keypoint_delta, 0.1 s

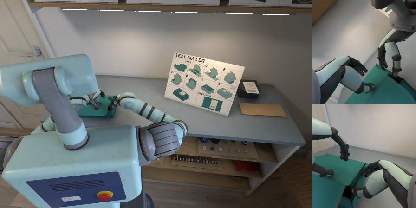R -263 744 741, -65 76 3, 9 4 100, 43, tips 17 13 104, 19 66 105, 4 70 105. L -323 698 738, 10 94 34, -22 35 -91, 31, tips 13 -16 105, 18 -60 105, 3 -60 105. Base. Camera 820, -1 71 71, 100 1 0

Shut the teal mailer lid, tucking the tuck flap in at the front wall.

R499505501501501493501502503t496497501i499503501m500500500 L500516493499501500501496507t500501500i500500500m500500500 B500500500
